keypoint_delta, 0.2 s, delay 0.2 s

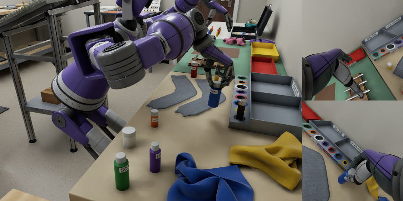R 223 318 772, 0 100 0, 99 0 -12, 18, tips 15 30 124, 24 63 125, 6 64 125, -10 43 56. L 334 228 1272, 0 100 0, -97 0 26, 96, tips 15 12 123, 21 -106 124, 4 -106 125, -12 -107 122. Base. Camera 455, 0 45 89, 100 0 0

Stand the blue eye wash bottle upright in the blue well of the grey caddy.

R556499542517501499487500502t502517495i499492497m500492497r500500500 L500500500500500500500500500 B500500500
